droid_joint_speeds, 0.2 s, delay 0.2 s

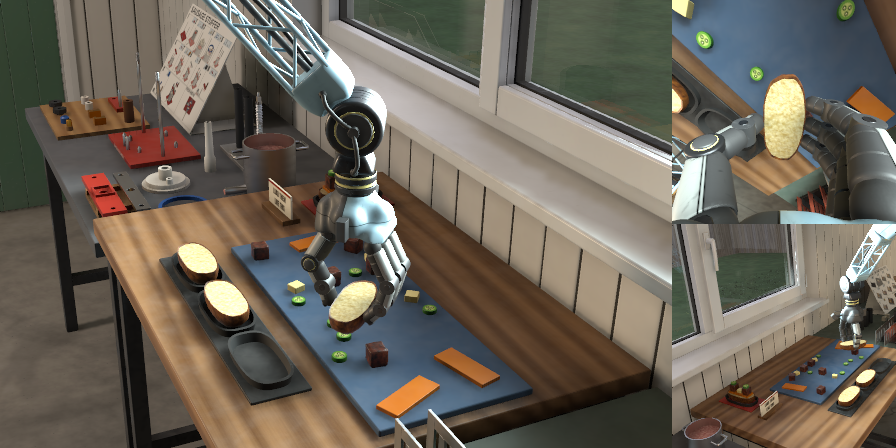R joints 0 52 -22 91 26 43 14, 769 -196 102, 0 0 -100, 66 -75 0, 52, tips 0 -39 176, 30 35 178, 0 37 178, -30 35 178. Torso joints 574. Base. Camera 126 -1288 800, 44 79 -42, 87 -49 0

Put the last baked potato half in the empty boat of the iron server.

[0.19, -0.26, 0.32, 0.59, -0.28, -0.44, -0.95, 0.75, 0.000, 0.000, 0.000, 0.000, 0.000, 0.000, 0.000, 0.000, 0.000, 0.000, 0.000, 0.000, 0.000, 0.000, 0.000, 0.00]
